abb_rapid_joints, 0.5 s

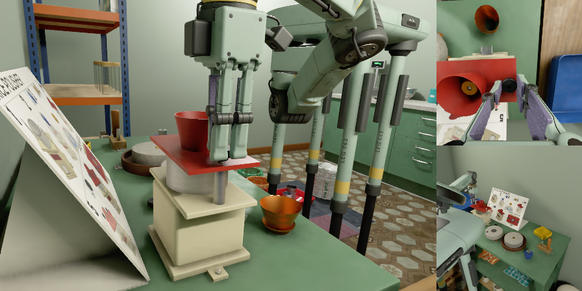R joints -65 121 95 61 60 100 -165, 740 309 1045, 0 0 -100, 23 97 0, 28. Torso joints 607. Base. Camera 965 590 1135, -60 -76 -26, -79 61 5
MoveAbsJ [-64.7,121.2,95.3,61.3,59.9,100.3,-164.6], vmax, fine, tool0;
g_MoveTo 27.7;
Set_torso [607.3];
Set_base [0.0,0.0,0.0];

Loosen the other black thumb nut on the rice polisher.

MoveAbsJ [-64.8,120.0,93.1,61.1,62.0,101.6,-145.9], vmax, fine, tool0;
g_MoveTo 42.7;
Set_base [0.1,0.0,0.0];
